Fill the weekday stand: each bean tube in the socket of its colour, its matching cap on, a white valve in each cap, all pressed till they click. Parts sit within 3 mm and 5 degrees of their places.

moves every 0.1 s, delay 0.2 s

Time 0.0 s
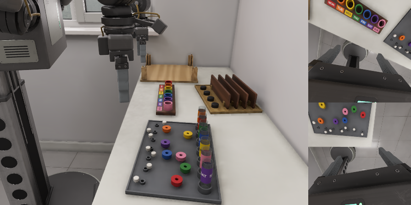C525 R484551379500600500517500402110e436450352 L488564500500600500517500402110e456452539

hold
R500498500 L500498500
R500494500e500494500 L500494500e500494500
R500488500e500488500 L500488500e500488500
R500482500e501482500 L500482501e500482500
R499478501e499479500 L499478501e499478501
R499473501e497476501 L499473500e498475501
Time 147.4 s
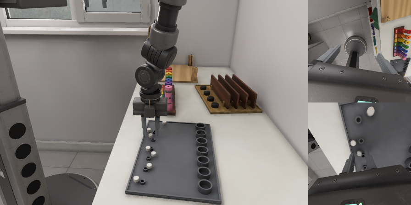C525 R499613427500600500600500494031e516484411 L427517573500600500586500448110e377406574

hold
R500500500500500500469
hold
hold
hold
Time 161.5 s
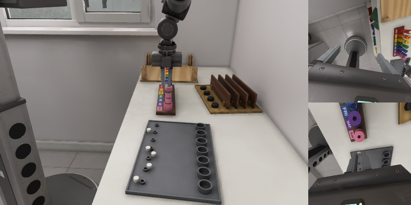C525 R514581475500600500600500494014e524478425 L427517573500600500586500448110e377406574

R505499559
R505499558
R505499558
R505498558
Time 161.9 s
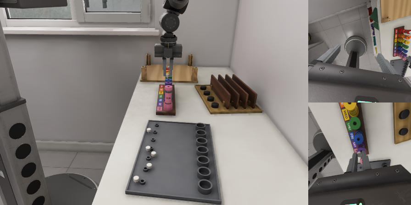C525 R516580500500600500600500494014e527484447 L427517573500600500586500448110e377406574

R505499557
R506499557
R505502552
R503505542
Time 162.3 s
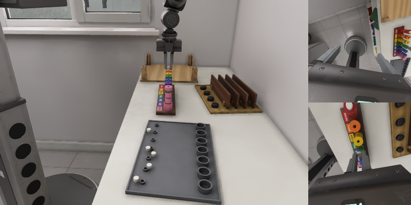C525 R518580524500600500600500494014e526487469 L427517573500600500586500448110e377406574

R502507527
R502507512
R501505502
hold
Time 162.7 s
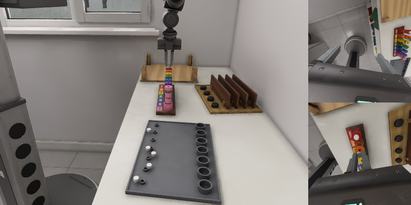C525 R520582537500600500600500494014e523490481 L427517573500600500586500448110e377406574

hold
R499500501
R499500501
hold
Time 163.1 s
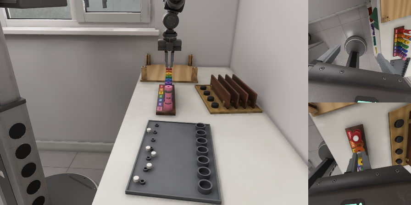C525 R520583536500600500600500494014e522490481 L427517573500600500585500448110e377406574

hold
R500501500
R499503500
R499505500
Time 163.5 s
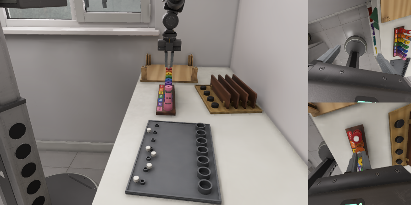C525 R520583537500600500600500494014e522490481 L427517573500600500586500448110e377406574

R500506500
R500507500
R500507500e499500503
R500507500
